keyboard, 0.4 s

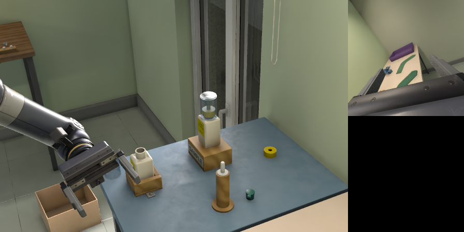R -160 578 693, 52 7 -85, -84 21 -50, 110. Base. Camera 902, -3 51 86, 100 6 0

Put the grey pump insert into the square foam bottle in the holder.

> d2 f1 w2 B 82 51 0.1
